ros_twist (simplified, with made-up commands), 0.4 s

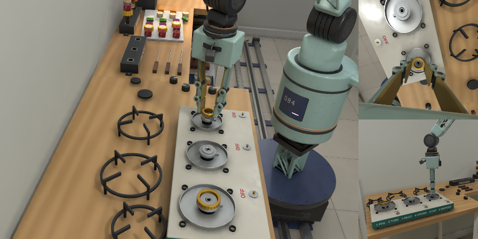R 709 46 119, 0 0 -100, 38 -92 0, 39. Base. Camera 1406 683 743, -54 -60 -59, -77 63 7

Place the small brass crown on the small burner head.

twist: {linear: {x: 0.000, y: 0.000, z: -0.014}, angular: {x: 0.00, y: 0.00, z: 0.00}}
gripper: {position: 0.033}
cmd_vel: {linear: {x: 0.000, y: 0.000}, angular: {z: 0.000}}
